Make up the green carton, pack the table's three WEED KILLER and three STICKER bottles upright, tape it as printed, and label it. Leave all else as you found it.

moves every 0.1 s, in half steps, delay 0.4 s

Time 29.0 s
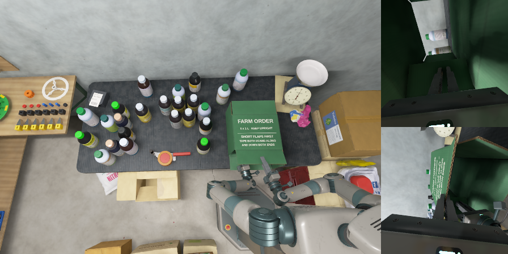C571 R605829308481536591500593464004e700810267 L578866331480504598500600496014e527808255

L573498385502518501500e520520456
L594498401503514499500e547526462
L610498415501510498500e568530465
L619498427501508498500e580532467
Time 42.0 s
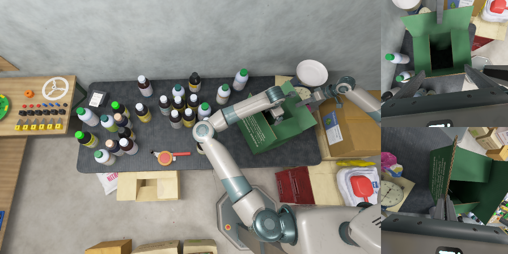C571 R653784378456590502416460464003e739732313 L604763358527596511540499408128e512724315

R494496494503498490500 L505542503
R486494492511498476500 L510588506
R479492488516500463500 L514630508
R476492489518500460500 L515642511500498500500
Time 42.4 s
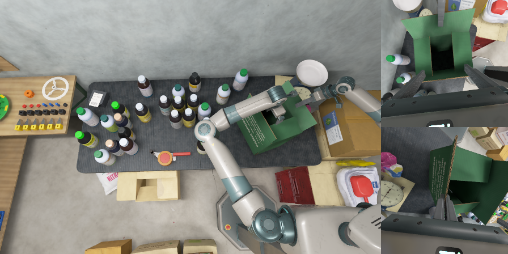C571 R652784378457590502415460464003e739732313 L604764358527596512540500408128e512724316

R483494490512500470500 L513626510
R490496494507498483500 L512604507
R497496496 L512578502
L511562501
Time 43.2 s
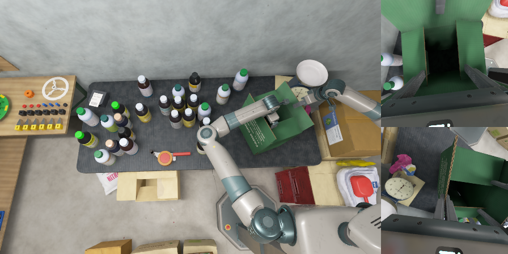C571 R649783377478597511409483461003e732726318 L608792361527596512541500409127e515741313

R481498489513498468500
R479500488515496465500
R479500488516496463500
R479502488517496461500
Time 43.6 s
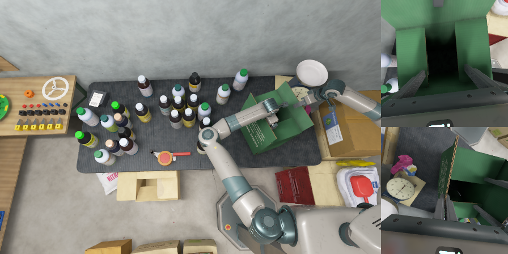C571 R649783376481597512408487462003e730725320 L609799362527596512540500409128e516744313

R479504488517496461500
R479504488518496464500e425482527 L499498497
R485502489513496473500e443482521 L491464495
Re466490511 L484426491e483456506
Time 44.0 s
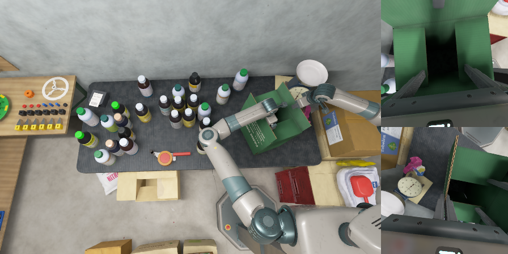C571 R646783375500598520408507462003e721721324 L609799362527596511540499409128e517744313

L477388487
R502500497 L474368485502500501460
L469366482501500498460
L462372479502500497460
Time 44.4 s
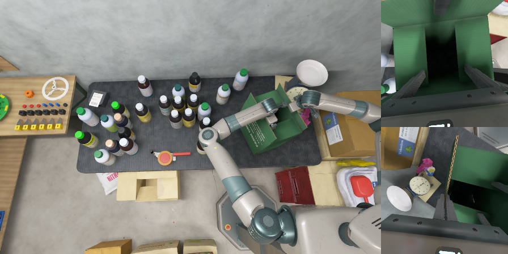C571 R643784374517595528411527462003e712719328 L608798361527596511541499409128e516742313

L440392471502500492464
L424416464505502487500
L419460461507502483500
L430500465507500483500
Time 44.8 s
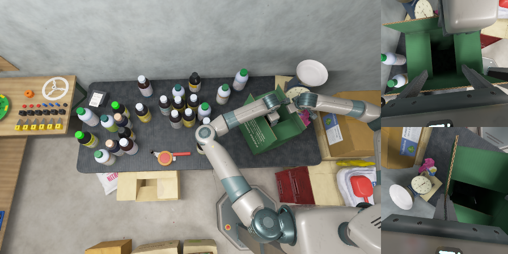C571 R643784374518594528412528462003e711718328 L604779360527595512541500409086e511731313

L462542479
L495564493
L534556512
L564536524
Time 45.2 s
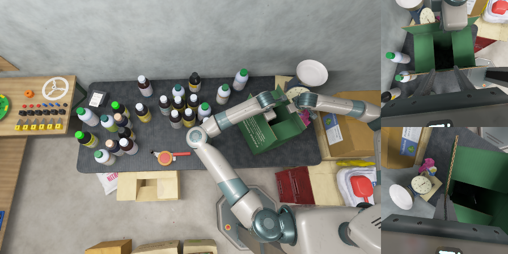C571 R643784374518594528412528462003e711718328 L593767355534593515541500409060e497730305

L583522532
R505500498501500503500 L588520535
R510498499494500515500 L588528535
R513496501488500530500 L584540533501500498500e574520539
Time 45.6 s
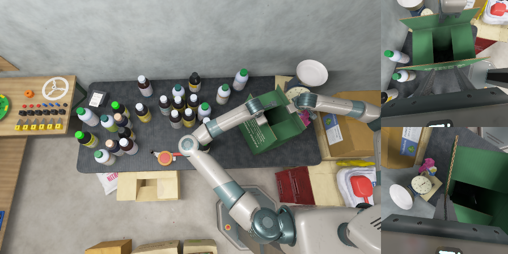C571 R642784374518594528412528462003e711718328 L592775354537591516541500409060e497735303

R519496504483500543500 L577554530
R522496506479500550500 L570566526
R524498506478500552500 L557572521
R522500506480500548521 L542574514
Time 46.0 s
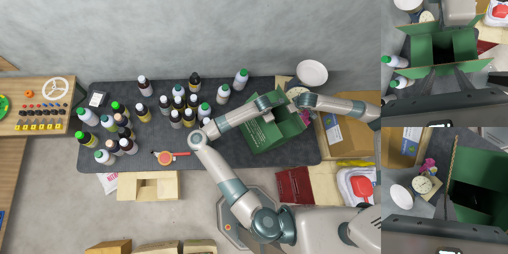C571 R643784374516595528411526462003e714719327 L604779360537592516540499409060e508738310

R514500503485500535500 L527566508
R507494499490500522500 L516552504
R509458496 L505538498
R517420491 L502522497500500500500
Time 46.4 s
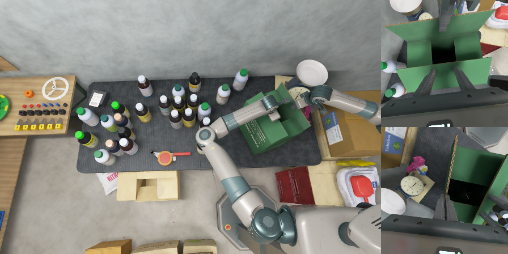C571 R647783376492598517408500460003e727723321 L614789364537591516540499409060e516743313

R524390486498500503500
R529384489497500505500e522440494
R533416502493500517500e527466488 L500504496
R534456517488500525500
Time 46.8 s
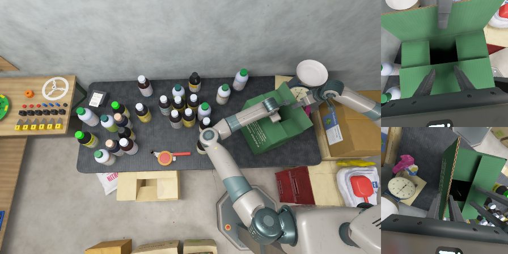C571 R649781376480597512409486461024e732724319 L617796365537591517541500409060e518746313

R526486519489500524500
hold
hold
R500498500
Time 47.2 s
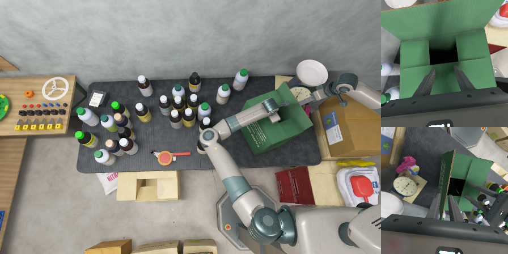C571 R653766375476596510410481461024e736717317 L617797365537591517541500409060e518747313

hold
hold
hold
hold
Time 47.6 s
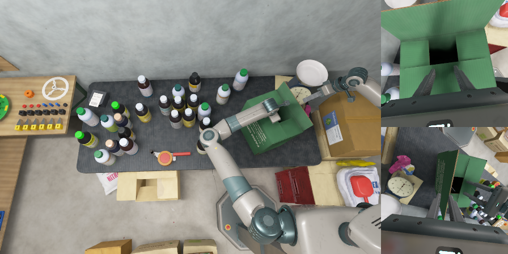C571 R656765378467594506412472462024e738719316 L617797365537591517541500409060e518747313

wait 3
R509508509495500513500
R517518523490500526500
R521532532485502535500
R513542530484502537500
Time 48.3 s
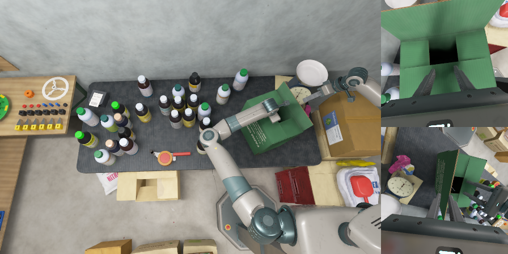C571 R656765378467594506412472462024e738719316 L617797365537591517541500409060e518747313

R489550512489500528500
R461552492
R434540475
R418522463
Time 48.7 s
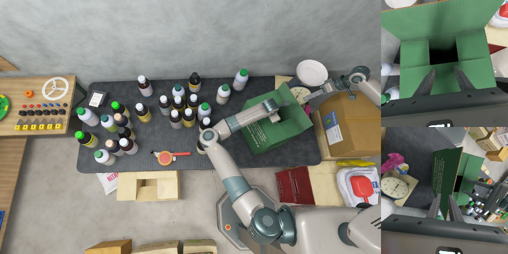C571 R658769382454589500417457465024e739725314 L617797365537591517541500409060e518747313

R409514458
R407518457
R410532456e463520516
R415544459
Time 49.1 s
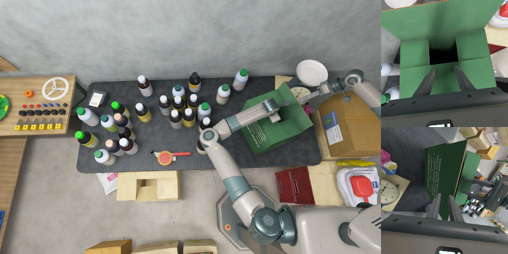C571 R651776380448585498421450466024e737731314 L617797365537591517541500409060e518747313

R423560462
R430570465
R443574471
R460566478 L495498497
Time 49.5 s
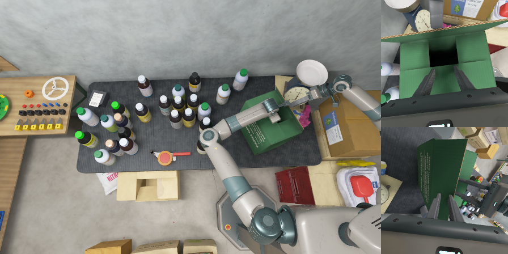C571 R638780374448585498420450466024e733734316 L617797365537591516541500409060e518746313

R484536488 L471468486
R505506498498500499500 L441436474
R524482506 L411410462500498500500
R534468510 L390402455500494500460
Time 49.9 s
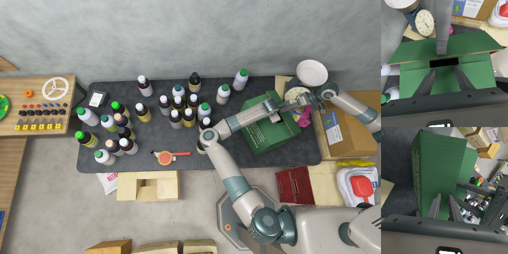C571 R629789370447585498420450466024e729740317 L617797365537591516541500409060e518746313

R535462511 L376410451501488503460
R538460510 L366424453503480504460e393452438
R540458511501500498500 L357442452502474505480e390454427
R543458510502498497500 L352454454502468505500
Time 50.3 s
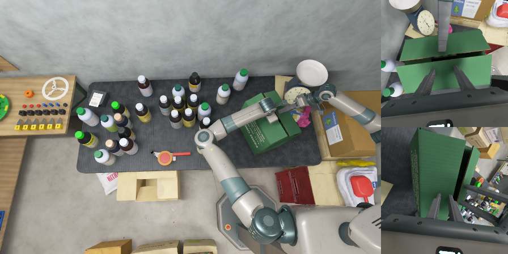C571 R630789371448585498420450466024e730739317 L606786361537591517542500409043e508741309

R541458509 L349462454502464505500
R539458508501498494540 L347468454502462505500
R541458505502496492540e511464501 L345470454502462505500
R543460501503496490540 L345470454503462506500
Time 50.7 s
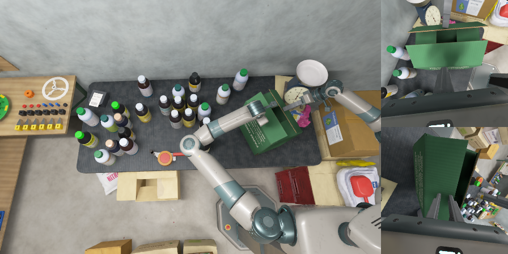C571 R636783373448585498420451466024e732736316 L585776354533592523552502415000e491734298

R543464497504494489540 L346470455503464506500
R543466492503494486540 L347470454503464506500
R544468490504494484522 L347470454502464505500
R546468491504494484500 L347470454502462505500
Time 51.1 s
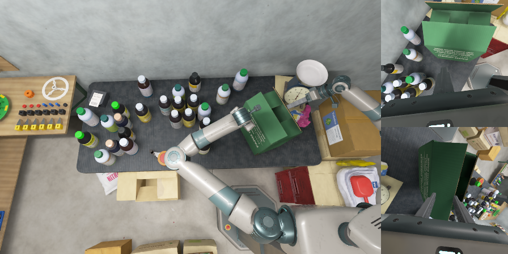C571 R642777374451587498419454464065e735731316 L562771348526592530568505427000e475729282

R544472490504492484500 L347470454503462506500
R541474488505492482500 L347470454502462508500
R537478487505492482500 L347468454502462508500
R537480487505492482500 L347468454502462508500
